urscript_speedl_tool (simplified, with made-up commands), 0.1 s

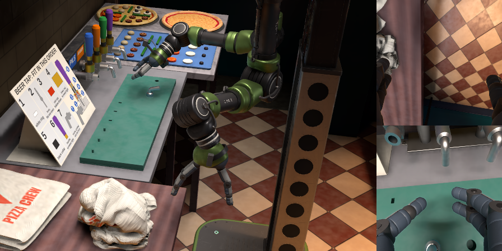R -150 912 1986, -71 69 14, 16 -3 99, 34, tips 0 -26 145, 12 25 146, -12 25 147. L 90 883 1180, -12 98 -15, 99 10 -13, 126, tips 0 75 145, 12 -74 147, -12 -74 147. Base. Camera 994, 3 50 87, 100 -6 0

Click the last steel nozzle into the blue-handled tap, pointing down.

right: speedl(in_tool([-0.045, -0.022, -0.029, 0.02, -0.70, -0.01]), a=5)
right: rq_move(187)
right: set_thumb([0.000, 0.000, 0.000])
right: set_index([0.000, 0.000, 0.000])
right: set_middle([0.000, 0.000, 0.000])
left: speedl(in_tool([0.000, 0.000, 0.000, 0.00, 0.00, 0.00]), a=5)
left: rq_move(0)
left: set_thumb([0.000, 0.000, 0.000])
left: set_index([0.000, 0.000, 0.000])
left: set_middle([0.000, 0.000, 0.000])
set_base([0.000, 0.000, 0.00])
